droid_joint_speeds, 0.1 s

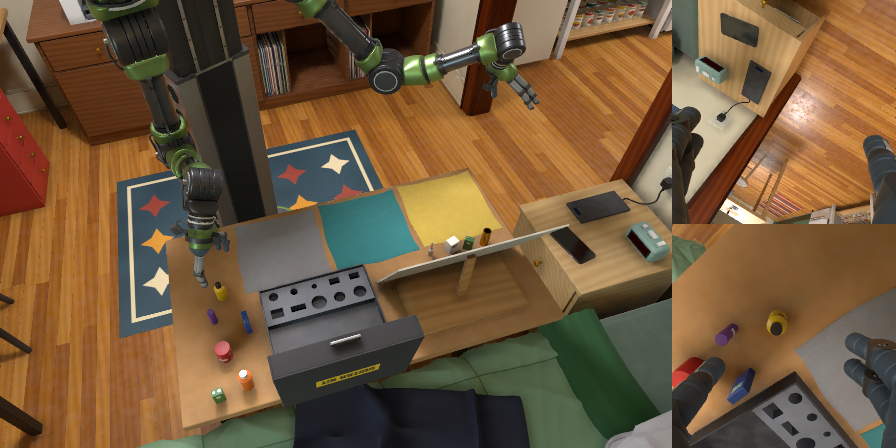R joints 9 -12 131 -27 -88 -142, 409 -322 146, 0 0 -100, -59 81 0, 98, tips 0 -58 146, 12 57 147, -12 57 147. L joints 42 36 81 -30 -116 -48, 532 685 224, 33 34 -88, -94 6 -33, 126, tips 0 75 145, 12 -74 147, -12 -74 147. Torso joints 669. Base. Camera 1204 -511 1198, -51 38 -77, 63 78 -4

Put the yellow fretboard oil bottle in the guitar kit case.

[0.00, -0.01, -0.04, -0.02, 0.03, 0.05, 0.23, 0.000, 0.015, 0.002, 0.000, -0.012, 0.002, 0.000, -0.012, 0.002, 0.00, 0.00, 0.00, 0.00, 0.00, 0.00, 0.00, 0.000, 0.000, 0.000, 0.000, 0.000, 0.000, 0.000, 0.000, 0.000, 0.000, 0.000, 0.000, 0.00]
